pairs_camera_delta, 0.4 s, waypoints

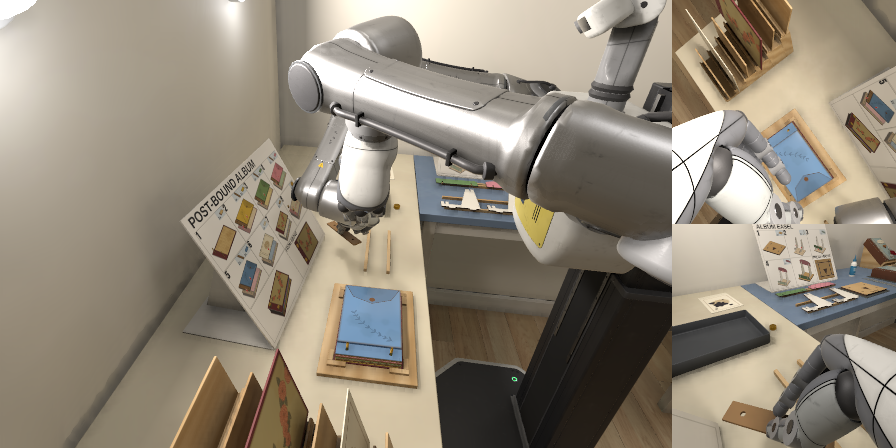R 26 11 1016, -35 46 82, 82 -26 50, 0, tips 16 38 135, 18 58 136, 7 47 73, -11 45 65. L 31 -40 624, 7 16 98, 10 -98 16, 10, tips 15 -31 134, 17 -69 135, 7 -47 80, -11 -43 71. Base. Camera 1411, 4 -86 -52

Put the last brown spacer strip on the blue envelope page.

R: position x=-1 y=-6 z=-27 rotation rx=+0.6 ry=-21.6 rz=-12.1 grip=+1 thumb thumb_x=+0 thumb_y=+5 thumb_z=-1 index index_x=+1 index_y=-6 index_z=-2 middle middle_x=+0 middle_y=+0 middle_z=+0 ring ring_x=+0 ring_y=+0 ring_z=+0 | L: position x=+0 y=+0 z=+0 rotation rx=-0.1 ry=+0.0 rz=+0.0 grip=+1 thumb thumb_x=+0 thumb_y=+0 thumb_z=+0 index index_x=+0 index_y=-1 index_z=+0 middle middle_x=+0 middle_y=+0 middle_z=+0 ring ring_x=+0 ring_y=+0 ring_z=+0 | base forward=+0 left=+0 turn_left=+0.0
